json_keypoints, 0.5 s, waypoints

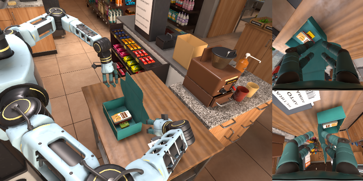R 482 -281 202, 16 69 -71, -94 33 11, 18, tips 19 -17 131, 19 17 131, -19 17 131, -19 -17 131. L 450 69 203, 9 -24 -97, 71 70 -11, 19, tips 19 18 131, 19 -18 131, -19 -18 131, -19 18 131. Base. Camera 145 -584 792, 44 60 -66, 84 -54 6
{"right": {"points": [463.8, -363.5, 287.3, 500.3, -287.2, 200.0, 464.6, -274.8, 204.2], "thumb": [18.6, -17.4, 131.1], "index": [18.6, 16.9, 131.0], "middle": [-18.6, 16.9, 131.0], "ring": [-18.6, -16.8, 131.0]}, "left": {"points": [439.4, 97.4, 318.8, 464.0, 82.4, 200.7, 436.2, 55.0, 204.9], "thumb": [18.6, 17.7, 130.8], "index": [18.6, -17.7, 131.1], "middle": [-18.6, -17.9, 130.8], "ring": [-18.6, 18.3, 130.9]}, "base": [0.0, 0.0, 0.000]}

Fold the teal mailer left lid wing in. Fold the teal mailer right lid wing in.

{"right": {"points": [482.8, -362.4, 264.7, 511.2, -268.2, 193.4, 473.3, -264.0, 194.0], "thumb": [18.6, -17.3, 131.3], "index": [18.6, 17.6, 130.5], "middle": [-18.6, 17.6, 130.5], "ring": [-18.6, -17.6, 130.5]}, "left": {"points": [459.1, 131.2, 328.1, 481.8, 99.5, 213.5, 454.2, 84.1, 216.7], "thumb": [18.6, 15.8, 130.6], "index": [18.6, -13.7, 130.6], "middle": [-18.6, -14.5, 130.3], "ring": [-18.6, 14.9, 130.3]}, "base": [0.1, 0.1, 0.000]}
